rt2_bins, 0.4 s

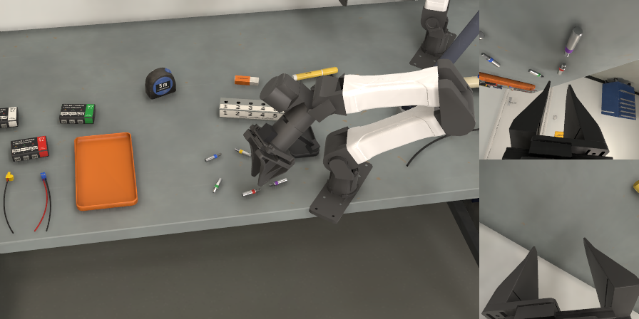R 299 -241 120, 1 2 -100, -4 100 2, 75. L 212 409 44, 40 57 -71, -83 56 -2, 28. Camera -279 1409 1209, 34 -62 -71, -87 -50 3

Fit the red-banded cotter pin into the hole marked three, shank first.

0 128 128 128 128 128 128 0 130 132 116 125 130 126 160
